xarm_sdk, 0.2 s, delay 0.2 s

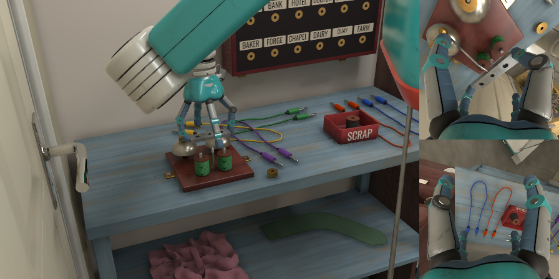R 483 14 981, 0 0 -100, 0 100 0, 126, tips 0 -73 123, 72 0 123, 0 72 123, -72 0 123. L 251 513 910, -10 -6 -99, 51 -86 0, 83, tips 0 51 123, 76 0 121, 0 -45 123, -77 0 121. Base. Camera -566 302 1324, 86 22 -45, 22 -97 -5
right.set_servo_cartesian([483.1, 14.2, 980.9, 180.0, -0.1, 180.0])
right.set_gripper_position(850)
right.move_thumb(0.0, -72.6, 123.2)
right.move_index(72.4, 0.0, 123.3)
right.move_middle(0.0, 72.4, 123.3)
right.move_ring(-72.4, 0.0, 123.3)
left.set_servo_cartesian([251.0, 513.2, 910.4, -179.9, 6.9, 31.0])
left.set_gripper_position(560)
left.move_thumb(0.0, 51.0, 123.3)
left.move_index(75.9, 0.0, 121.3)
left.move_middle(0.0, -45.4, 123.3)
left.move_ring(-77.2, 0.0, 121.4)
base.move(0.0, 0.0, 0.0)

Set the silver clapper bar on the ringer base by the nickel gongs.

right.set_servo_cartesian([482.9, 14.3, 980.9, 180.0, 0.0, 180.0])
left.set_servo_cartesian([254.0, 507.3, 892.4, -180.0, 7.5, 30.9])
left.set_gripper_position(459)
left.move_thumb(0.0, 23.9, 118.2)
left.move_index(75.4, 0.0, 121.5)
left.move_middle(0.0, -8.5, 112.2)
left.move_ring(-75.1, 0.0, 121.8)
base.move(-0.2, 0.0, 0.0)
